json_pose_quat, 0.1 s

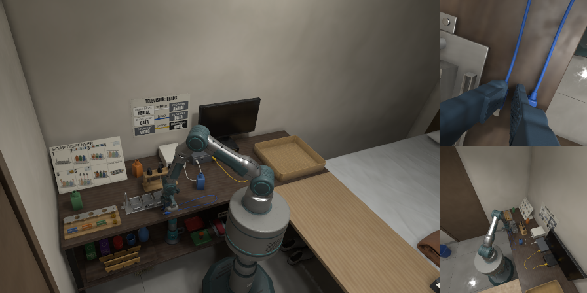R 407 367 16, 14 -2 -99, -98 11 -14, 11. Base. Camera -753 919 1454, 64 -50 -59, -55 -83 10
{"arm": {"position": [0.407, 0.367, 0.016], "rotation": [0.044, -0.666, 0.742, -0.055], "gripper": 0.011}, "base": [0.000, 0.000, 0.000]}

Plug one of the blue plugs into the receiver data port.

{"arm": {"position": [0.409, 0.367, 0.012], "rotation": [0.041, -0.667, 0.742, -0.054], "gripper": 0.015}}
